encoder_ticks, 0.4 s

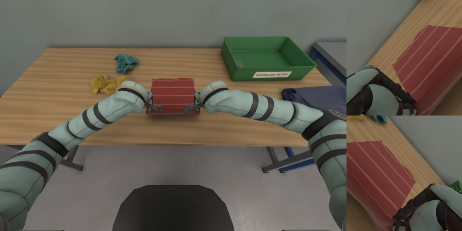R joints 61 47 -57 121 68 -109 111, 480 -100 88, 1 0 -100, 100 4 1, 0, tips 12 32 105, 19 41 105, 2 39 104. L joints 49 35 -42 121 66 -123 103, 479 98 89, 1 0 -100, -100 3 -1, 0, tips 13 -33 105, 19 -42 106, 2 -39 105. Torso joints 224. Base. Head 0 48. Camera 147 0 534, 55 0 -84, 0 -100 0
2743,2577,1396,3428,2824,808,3306,0,12,32,105,19,41,105,2,39,104,2602,2448,1573,3420,2800,651,3225,0,13,-33,105,19,-42,106,2,-39,105,224,0,0,2048,2048,2595

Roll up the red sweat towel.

2746,2572,1386,3411,2946,778,3331,0,16,59,92,15,23,96,4,33,101,2598,2440,1572,3404,2939,575,3293,0,16,-62,92,15,-23,97,4,-32,100,224,0,0,2048,2047,2595
